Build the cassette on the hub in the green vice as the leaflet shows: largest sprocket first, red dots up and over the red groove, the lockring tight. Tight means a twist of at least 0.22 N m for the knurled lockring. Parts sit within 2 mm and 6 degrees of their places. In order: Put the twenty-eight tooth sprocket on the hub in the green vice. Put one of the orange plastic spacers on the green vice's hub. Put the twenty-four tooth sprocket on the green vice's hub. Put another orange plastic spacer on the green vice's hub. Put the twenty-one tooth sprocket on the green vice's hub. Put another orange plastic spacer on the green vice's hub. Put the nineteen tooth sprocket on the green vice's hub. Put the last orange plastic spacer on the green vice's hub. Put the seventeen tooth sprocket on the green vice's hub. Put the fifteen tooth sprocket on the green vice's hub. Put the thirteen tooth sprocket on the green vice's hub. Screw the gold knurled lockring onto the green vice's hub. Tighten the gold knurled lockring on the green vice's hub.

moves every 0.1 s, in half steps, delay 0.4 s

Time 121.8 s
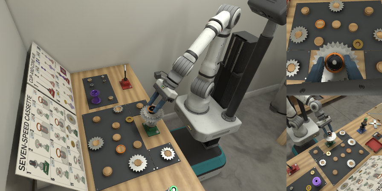C541 R512653404448581473455500589041e602573484

R500510500
R500510500
R500508500
R500508500
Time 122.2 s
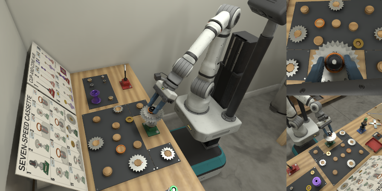C541 R512655404448581473455500589041e601573484

hold
hold
R500502500500500498510
R500500500500500500513
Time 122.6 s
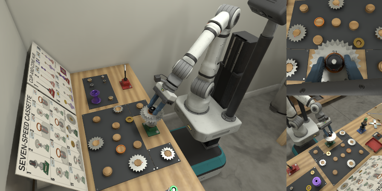C541 R512657404448581473455500589041e601573483

hold
hold
hold
R500496500
